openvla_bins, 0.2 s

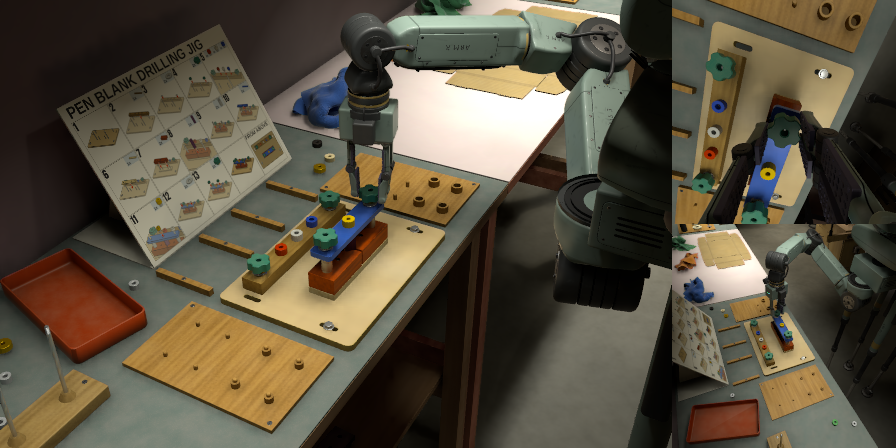R 55 -62 1324, 3 83 56, 97 10 -21, 34. Base. Camera 1668, -3 -83 -56

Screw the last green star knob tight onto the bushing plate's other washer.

128 128 128 128 128 128 96 128 128 128
